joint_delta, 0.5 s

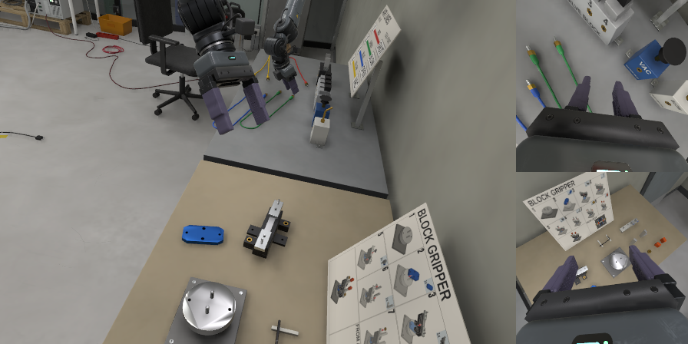R joints 9 113 -39 133 -25 -39 -57, 414 -508 1241, 64 -31 -70, -26 -95 18, 94. L joints 48 60 -119 118 -13 -75 -16, 260 342 941, 38 37 -85, 78 -63 7, 42. Torso joints 666. Base. Camera 625 -1010 1556, -25 75 -62, 90 41 13

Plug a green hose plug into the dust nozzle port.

R500500501499499500500500 L331534649381460501589500 B500500500
